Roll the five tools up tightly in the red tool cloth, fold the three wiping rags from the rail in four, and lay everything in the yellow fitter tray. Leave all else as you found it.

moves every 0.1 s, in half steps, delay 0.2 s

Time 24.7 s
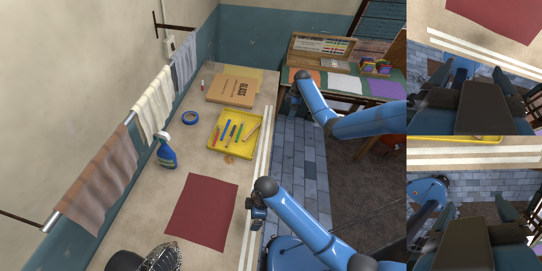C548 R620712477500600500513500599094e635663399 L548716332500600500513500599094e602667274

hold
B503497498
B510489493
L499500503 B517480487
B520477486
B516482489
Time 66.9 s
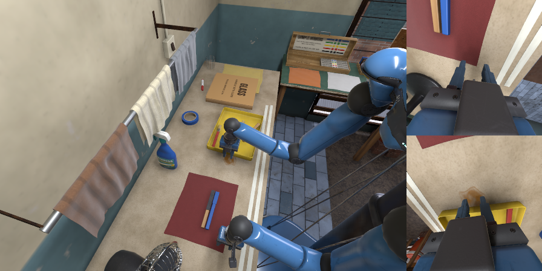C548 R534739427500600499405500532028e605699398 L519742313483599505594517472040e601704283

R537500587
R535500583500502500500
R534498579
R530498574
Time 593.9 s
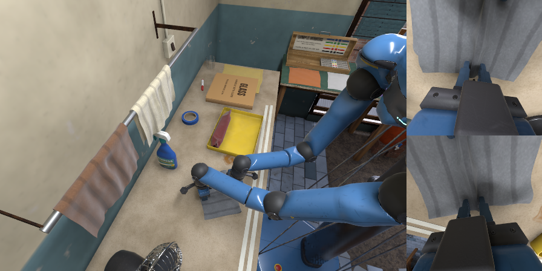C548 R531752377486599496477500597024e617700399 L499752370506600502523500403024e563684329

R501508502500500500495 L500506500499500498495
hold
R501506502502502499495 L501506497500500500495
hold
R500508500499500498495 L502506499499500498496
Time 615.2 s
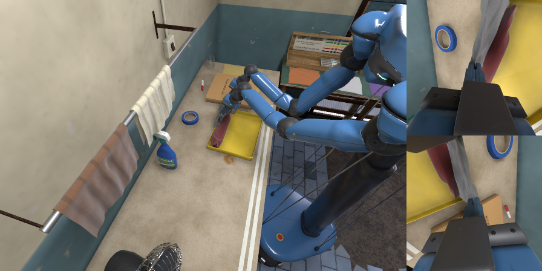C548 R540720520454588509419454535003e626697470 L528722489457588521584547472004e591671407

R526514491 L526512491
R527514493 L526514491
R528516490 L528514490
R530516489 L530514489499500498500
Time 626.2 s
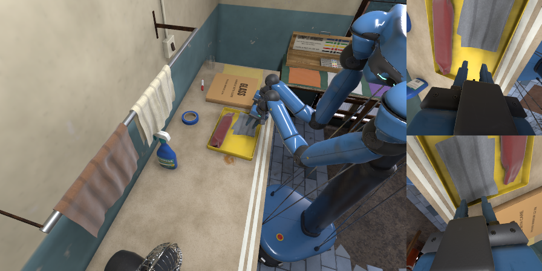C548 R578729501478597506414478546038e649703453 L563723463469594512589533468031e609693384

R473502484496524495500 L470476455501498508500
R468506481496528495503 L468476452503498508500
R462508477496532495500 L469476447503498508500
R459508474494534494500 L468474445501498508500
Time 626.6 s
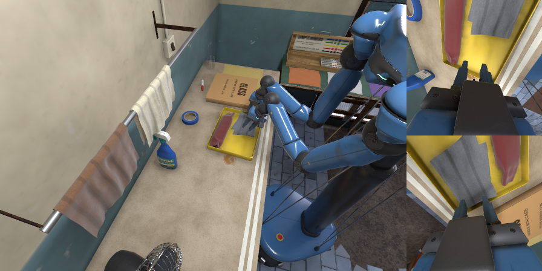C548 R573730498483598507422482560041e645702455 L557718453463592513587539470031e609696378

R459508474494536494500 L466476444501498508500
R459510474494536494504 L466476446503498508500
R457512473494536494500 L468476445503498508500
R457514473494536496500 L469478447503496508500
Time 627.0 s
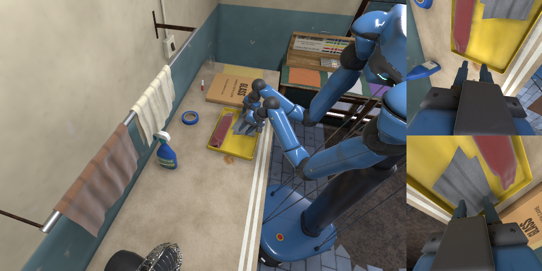C548 R563732492489599507441488580045e637701457 L549712441458589514585545472031e609698371

R459514474494534496500 L470480449502496506500
R462514475494534496503 L473480452500498506500
R464514476494532496500 L476482455500498506500
R467516478494528496500 L478484461502498506500
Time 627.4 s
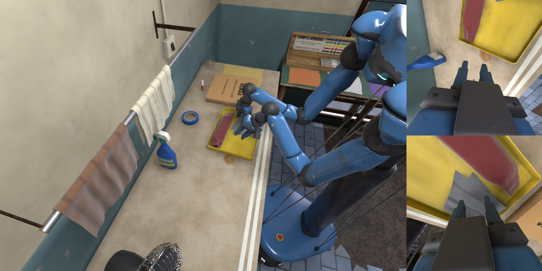C548 R554736486495600504464494593048e628699458 L542707429453587515583549475031e610700365

R473516482495522498500 L483486468
R480516486497518499504 L484488474499500503500
R486516490497514499500 L489492481499498503500
R492516494497508499500 L494496487501498502500
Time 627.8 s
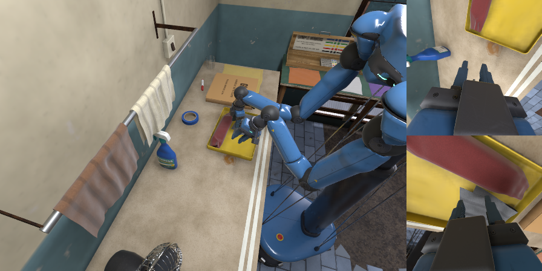C548 R547739482499600501483499599052e622697459 L538704421450585515582552476031e610700363

R495520498
R497524499
R500528500 L502498499
R502528499
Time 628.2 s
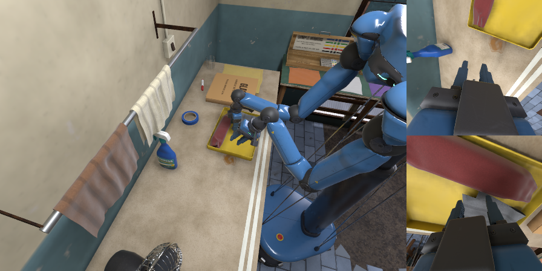C548 R545744481500600500489500599052e621697459 L536703419449585515581553476031e610700362

R502522499
R500516500 L500500500
hold
R500502500
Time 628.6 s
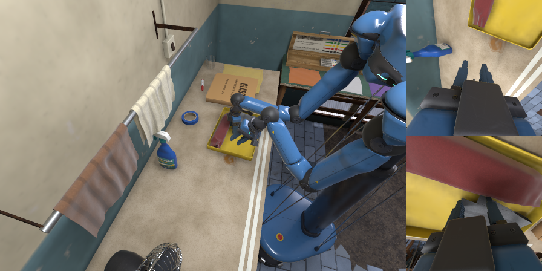C548 R545749481500600500488500599052e622697459 L537703419449585515581553476031e610700362

hold
R500500500500502500500
hold
hold
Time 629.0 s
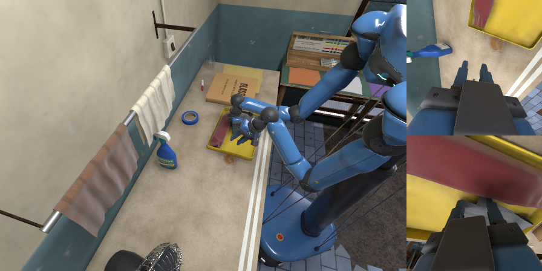C548 R545750481500600500489500599052e622697459 L536703419449585515581553476031e610700362

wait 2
R500502500
R500504500
R500506500
R500506500
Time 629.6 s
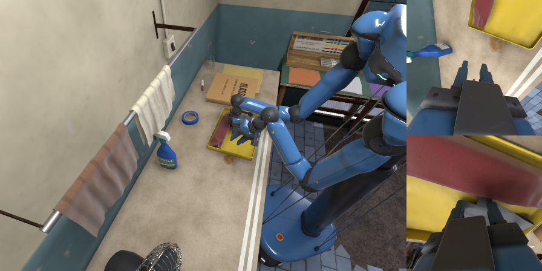C548 R545750481500600500489500599052e622697459 L536703419449585515581553476031e610700362

R500504500
R500504500500500500495
R500506500
R502506499
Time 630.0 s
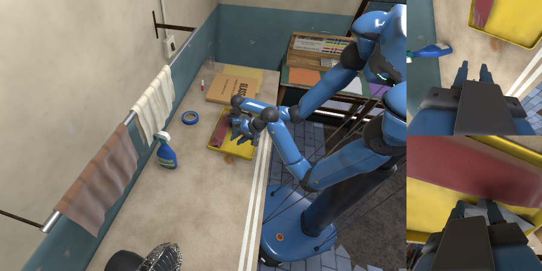C548 R545752481500600500489500599052e622697459 L536703419449585515581553476031e610700362

hold
hold
hold
R501506502500500500495
hold
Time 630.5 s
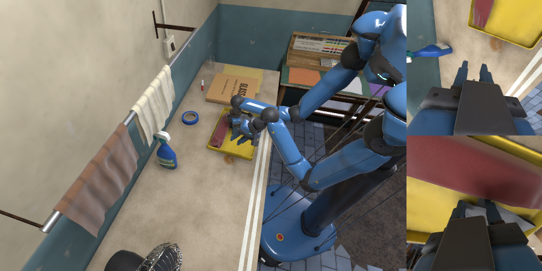C548 R545752481500600500489500599047e622697459 L537703419449585515581553477031e610700362

R500504500502500499495
hold
R501504502500500500496
hold
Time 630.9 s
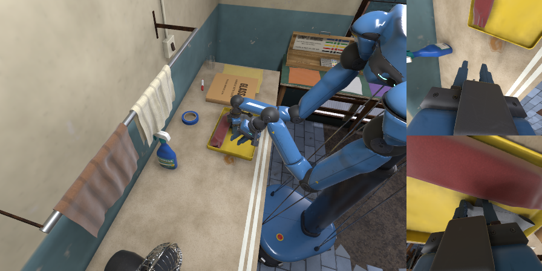C548 R545752481500600500489500599037e622697459 L537703419449585515581553476031e610700362

R500506500501500502495
hold
R502504499500500500495
hold
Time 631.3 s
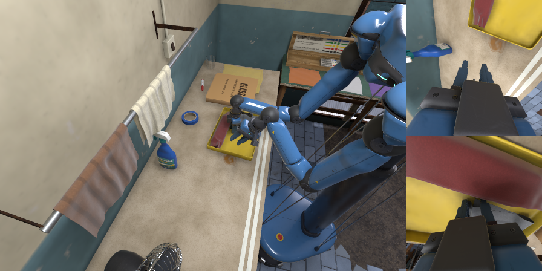C548 R545752481499600500489500599028e622697459 L537703419449585515581553477031e610700362

hold
hold
R501506502
hold
hold
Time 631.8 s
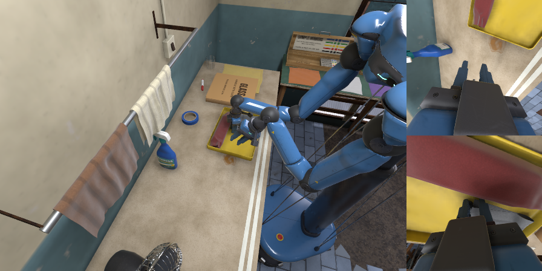C548 R545752481500600500489500599024e622697459 L537703419449585515581553477031e610700362

hold
R501500502
R501496502
R503492501
R502484499502498499500
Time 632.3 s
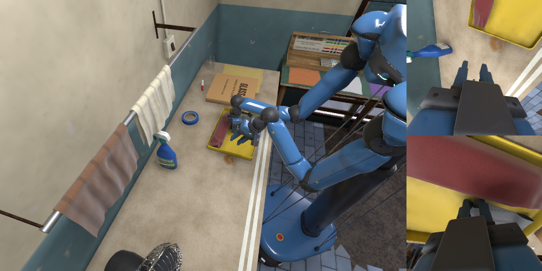C548 R545751481500600500489500599024e622697459 L537703419449585515581553476031e610700362

R502474499504496501500
R504466499505492502503
R508462497507486502500
R508456497511482502500
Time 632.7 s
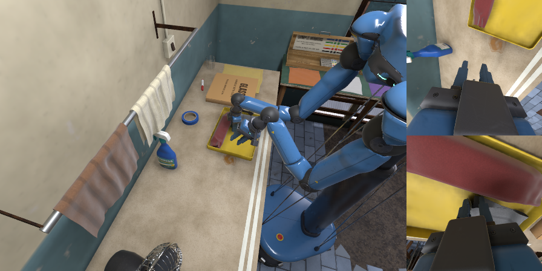C548 R546746481499600502486498599024e623698458 L536703419449585515581553476031e610700362

R509454497513482502500
R509458497511482502500
R506468498509486501500
R504478499506490500500
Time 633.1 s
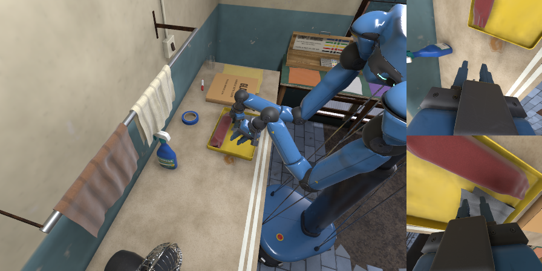C548 R548736480496599511473489596027e625699456 L536703419449585515581553476031e610700362

R502490499
hold
R500500500
hold
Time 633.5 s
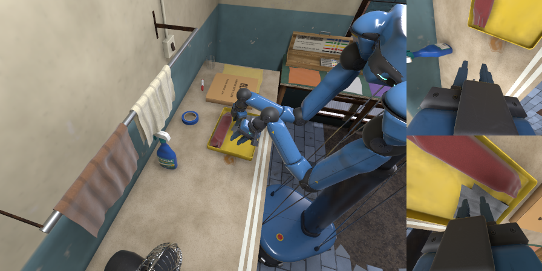C548 R548734480496599513468486594027e626699456 L536703419449585515581553476031e610700362

R500498500
R499492498503498501500 L497494499501500502500
R499486496505494502503 L495490498
R495474493510490505500 L494480494501500504500
R492462490513486506500 L490472491503502508500
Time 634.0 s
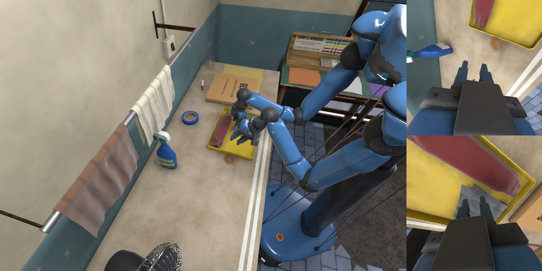C548 R548732480494599515467484593027e626699455 L536702418448584515581554477031e610700362

R491452486515484507500 L485464488503502509500
R488442485518480511500 L482458485501500510500
R488436483521478512500 L480454484502500512500
R487430481521476512500 L478450484505500513500
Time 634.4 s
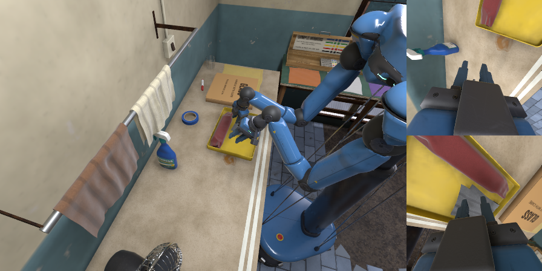C548 R546721477485596526457471585030e626699453 L533694416443580517577559477031e608700363

R486426479521476512500 L478448484505500513500
R485424480522476514500 L478446484503500514500
R483424481520476514500 L478444484503500514500
R482426479518476515503 L478446484504500511500
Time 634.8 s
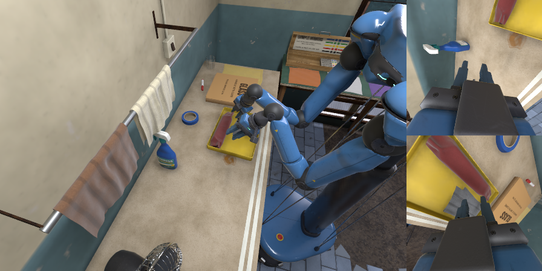C548 R543705472470588537446453570030e626699450 L528683412435574520571568479031e605699364

R484428478515478514500 L478448484504500511500
R485432480515480512500 L480452486503500509500
R483432481513482512500 L480452486503500509500
R482432479509484514500 L480452486501500510500
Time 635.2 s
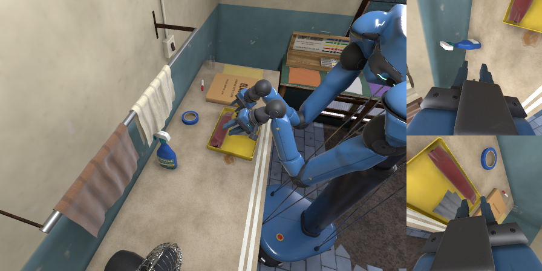C548 R539689468455579541441439553032e623698448 L523671409429567522565574481031e600697367

R479426476507484514500 L478448486501500510500
R476422474509482514500 L478444486503500509500
R475418471510480516500 L478442486503500509500
R475416471510482516500 L476442487504500511500
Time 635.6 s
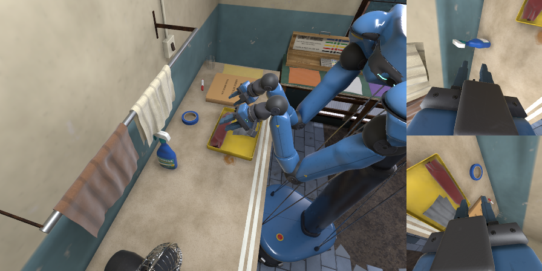C548 R535673462442571539442430541033e616695445 L518660406425562523559579482031e593694370

R474414469508482516500 L476440487504500511500
R472416469508482516500 L478440484501500510500
R473420471507484514500 L478444486503500509500
R476424472507484514500 L479448488503500509500
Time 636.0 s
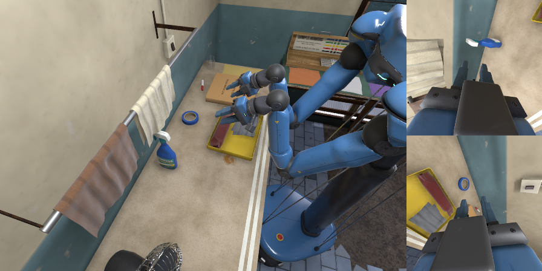C548 R529654456428561535446420527033e606690442 L513647403420555525552584484031e584689373

R478430474506484513500 L482452489503498508500
R479436477506486511500 L484454491502498506500
R483446481504490511500 L487462492502500506500
R486456484503492509500 L489470493502500506500
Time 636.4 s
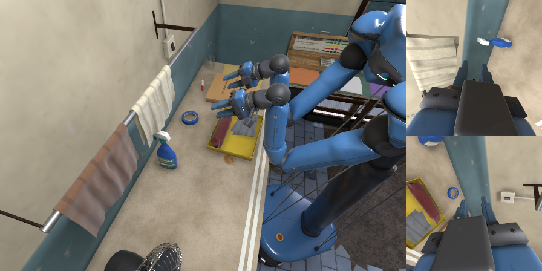C548 R524638450419552529451415517033e597683439 L509636400417550525548587486031e576684375

R492468488502494506500 L492478494
R495480491501496504500 L495484498499500503500
R497490497
L500498500
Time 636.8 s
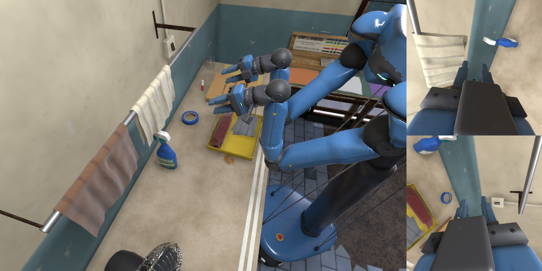C548 R521631447416547526455412514033e593680437 L507631399416547525545588486031e572681375

hold
hold
hold
B500507500
B500518500
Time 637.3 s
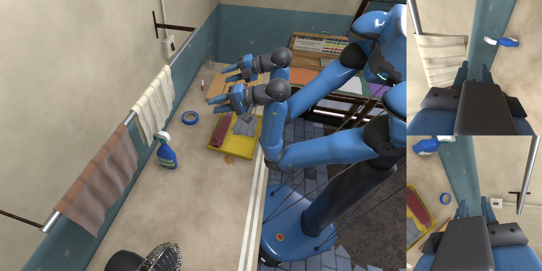C548 R521631447416547525455412513033e593680437 L507631399415547525545588486031e572681375

L500500494 B501530500
B502539500
B502547500
R496500489 B501552500
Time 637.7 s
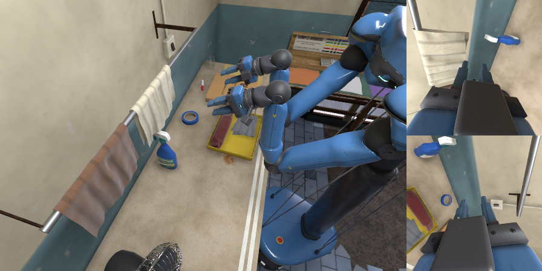C548 R519631440415547525455412514033e589680426 L505630392415547525545588485031e569681364

B501553500
B501551499
B501545499
B501537500
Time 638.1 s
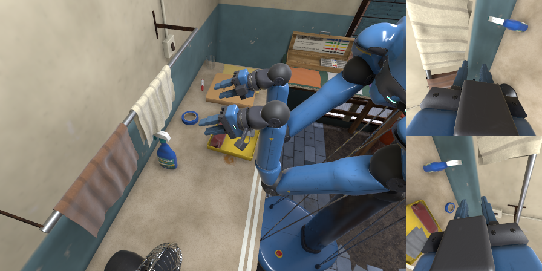C548 R511631415416547526455412513033e583680403 L497631367416547525545588486031e562681342

B501528500
L501498508500500500500 B501517500
hold
hold
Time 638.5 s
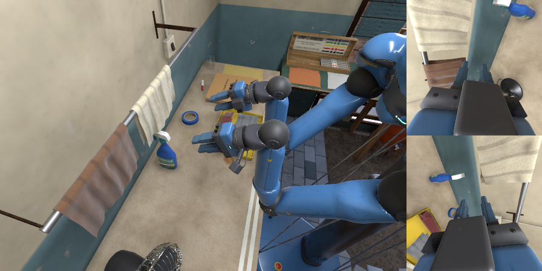C548 R507631401416547526455412513033e579680391 L493631353416547526545588486031e558681329

hold
hold
L501500496
hold
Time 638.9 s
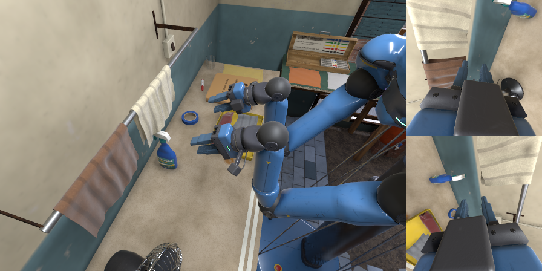C548 R507631402416547526455412514033e579680391 L493630354416547525545588486031e558681330

hold
hold
hold
hold
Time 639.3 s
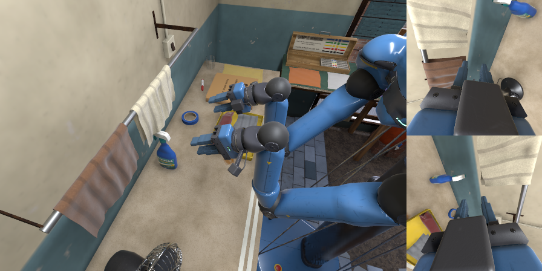C548 R507631400416547526455412513033e579680391 L493631353416547526545588486031e558681329

hold
hold
hold
hold
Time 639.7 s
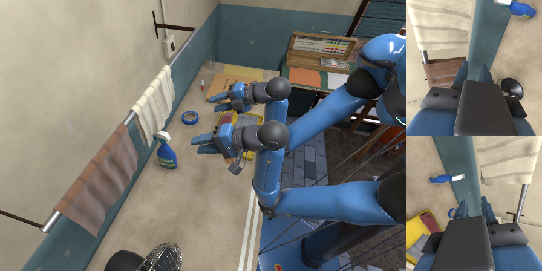C548 R507631401416547526455412514033e579680391 L493631354416547525545588486031e558681329

R496492501 L496492501500500500503
R491482505 L491482503
R483470506 L483470506
R475460507 L475462507
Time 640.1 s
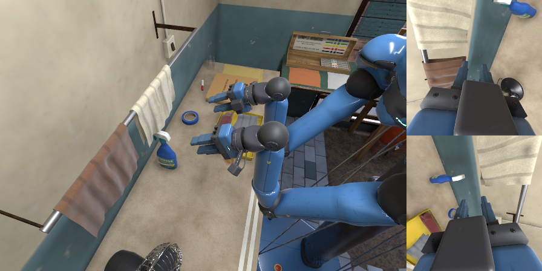C548 R507630401416547526455412514033e577678391 L492629353416547526545588486031e557679330

R467452507 L468452505
R463446509500500500503 L462446507
R462442511 L461444509
R460442512 L461442509
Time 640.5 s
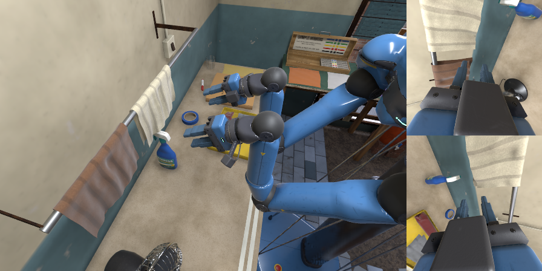C548 R500620403416547526455412514033e568668392 L486620355416547525545588486034e548669333

R460446512501498502500 L459444510501500502503
R462450511 L461450509
R463460511 L463462511
R465470510 L465472510
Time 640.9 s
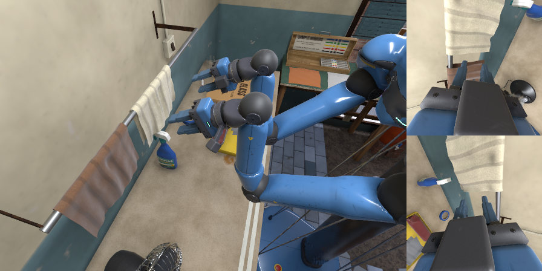C548 R491608406415547525455412513036e560657394 L477608357416547525545588486034e540657335

R467480509500500500500 L469480509500500500500
R471486508 L469486509
R471490508500500500500 L469490509500500500500
R469490509499500498500 L469490509499500498500
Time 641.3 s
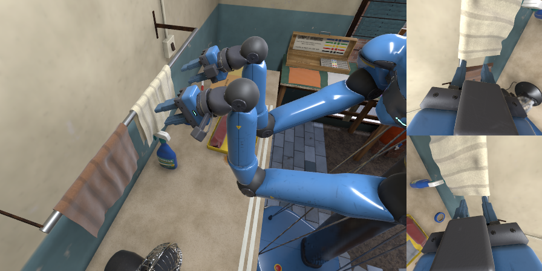C548 R483602408416547525455412513036e556650396 L469602359416547525545588486037e536652336

R470492511 L470490511
R470492511499500498500 L472494510499500498500
R473494507 L475494507
R479494505499500498500 L479494505499500498500
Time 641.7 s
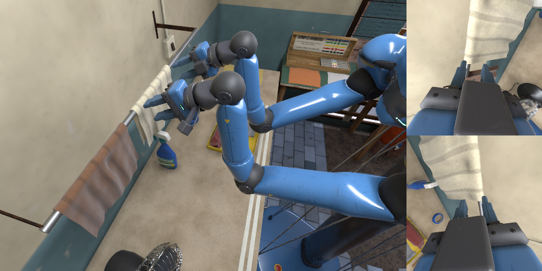C548 R476601410416549525453413514036e554646398 L462601361416549525546587486037e534647336

R487496505 L484496503
R492496503 L491496503
hold
R500498500
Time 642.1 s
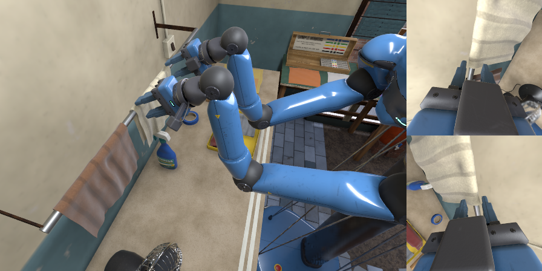C548 R472600411417550525452413514036e553643399 L457600363417550525548587485037e533645336

hold
hold
hold
R492502503 L494504500
R485502505 L486506503
